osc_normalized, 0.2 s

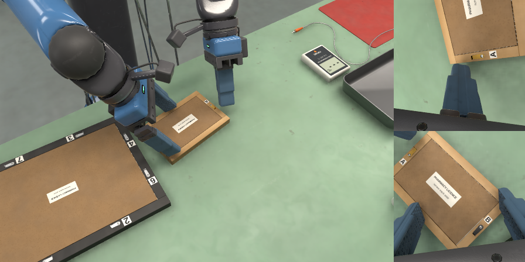R 442 -88 34, 25 47 -84, 89 -46 1, 94. L 449 40 38, 51 -18 -84, -79 28 -54, 0. Camera 791 -263 557, -48 33 -81, 55 83 1

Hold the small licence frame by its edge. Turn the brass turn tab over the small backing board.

[-0.005, -0.004, -0.040, -0.001, 0.006, -0.002, -1.00, -0.005, -0.008, -0.037, 0.010, 0.010, 0.000, 0.98]
